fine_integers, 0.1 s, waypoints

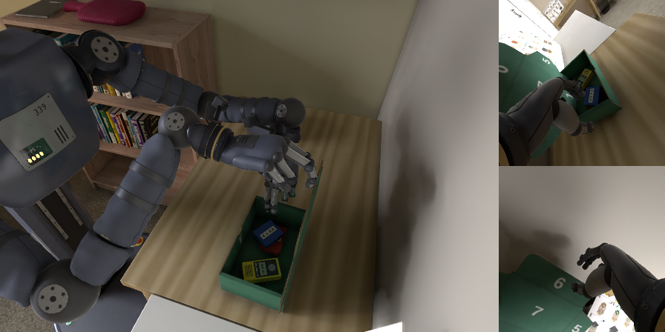R 627 116 1100, 65 7 -76, 75 10 66, 36, tips 15 21 125, 24 73 125, 6 72 125, -10 40 66, -21 39 59. L 551 235 879, 10 -5 -99, -15 99 -6, 59, tips 15 -9 124, 24 -83 125, 6 -83 125, -10 -40 66, -22 -39 60. Base. Camera 718 -240 1505, -32 63 -71, 89 45 -1
62746,11634,109994,17024,19258,7112,3624,1505,2143,12483,2409,7287,12484,641,7248,12542,-957,4004,6600,-2144,3941,5922,55084,23527,87878,-2376,30341,-809,5902,1496,-937,12437,2360,-8340,12502,613,-8338,12514,-1013,-3975,6574,-2161,-3877,5973,0,0,0

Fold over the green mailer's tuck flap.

65280,12299,108166,17123,18900,7291,3725,1512,2145,12487,2446,7453,12453,621,7234,12563,-959,4010,6583,-2129,3941,5926,54988,23799,82912,-1796,30273,-738,5991,1494,-890,12436,2356,-8272,12510,607,-8264,12517,-1021,-3997,6501,-2114,-3923,5945,-4,0,-3
